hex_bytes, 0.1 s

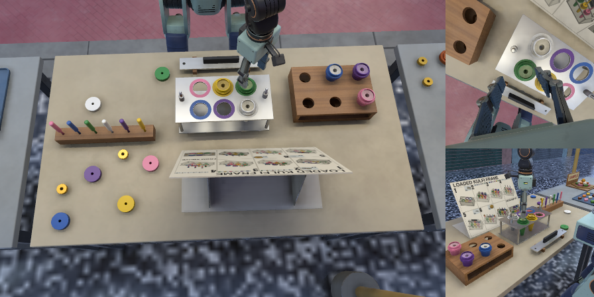R 91 856 517, 0 100 0, -67 0 -74, 71. Base. Camera 1022, 1 95 32, 100 -1 0

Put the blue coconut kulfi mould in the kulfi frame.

8666FE80A7F880E8027D3800800800
